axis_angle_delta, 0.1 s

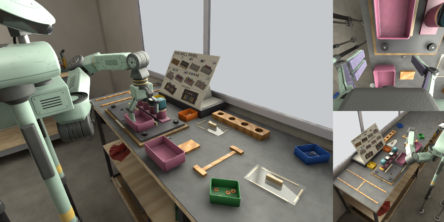R 508 -9 127, 0 1 -100, 100 -1 0, 112. Base. Camera 163 -751 514, 48 77 -42, 83 -55 -7

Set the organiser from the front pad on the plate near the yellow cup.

position: -0.9 -6.0 -0.4; rotation: -0.98 0.12 -0.18 0.5
base: 0.0 0.0 0.0
